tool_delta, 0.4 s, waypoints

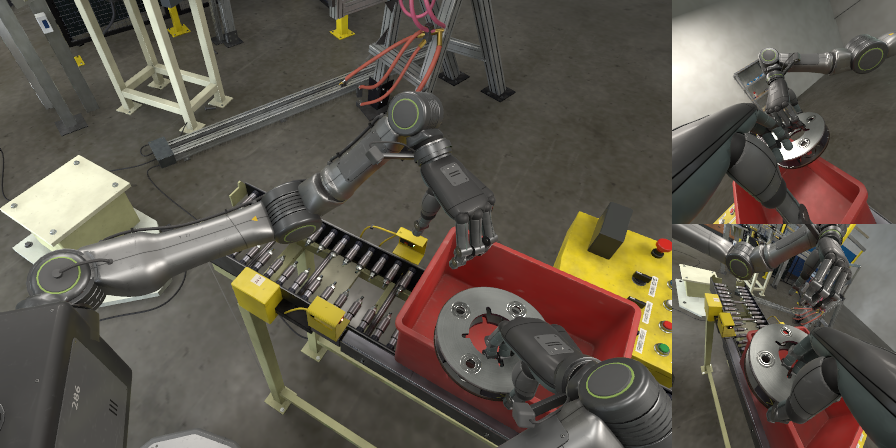R 243 691 264, -10 99 3, -12 -5 99, 34, tips 13 12 150, 26 71 148, 6 57 143, -15 73 143, -23 40 74. L 187 625 444, 10 94 -34, -50 34 80, 84, tips 20 34 138, 29 -74 145, 8 -62 139, -14 -71 140, -22 -40 74. Camera 971, -1 77 64, 100 2 0

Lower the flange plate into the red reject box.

R501501492496499499484t499526498i499485494m501489493r500493498l500500500 L499519488500500500499t500504498i500501500m500501500r500499500l500500501
